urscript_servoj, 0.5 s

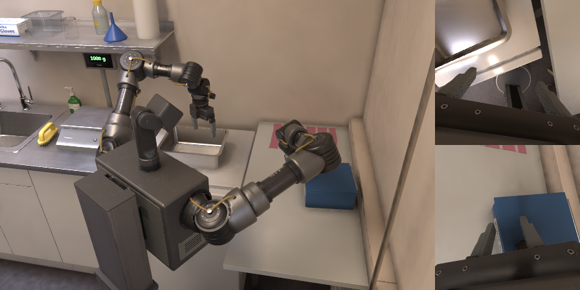R joints 111 23 -115 95 -59 -19 -62, 689 -179 107, 62 0 -78, 53 -73 42, 46. L joints 134 30 -119 107 -71 36 -20, 496 227 213, 0 -7 -100, -7 -100 7, 110. Torso joints 703. Base. Camera -477 -833 1055, 59 60 -54, 69 -72 -4
servoj([1.9328, 0.3931, -2.0098, 1.6552, -1.0313, -0.3290, -1.0839]) # right
rq_move(149) # right
servoj([2.3415, 0.5297, -2.0696, 1.8617, -1.2370, 0.6243, -0.3476]) # left
rq_move(0) # left
set_torso([0.703])
set_base([0.000, 0.000, 0.0000])

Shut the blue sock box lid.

servoj([2.0399, 0.3816, -1.9462, 1.6929, -1.1667, -0.1767, -1.0023]) # right
rq_move(100) # right
servoj([2.3424, 0.5305, -2.0689, 1.8638, -1.2371, 0.6241, -0.3461]) # left
set_base([0.000, 0.000, 0.0001])
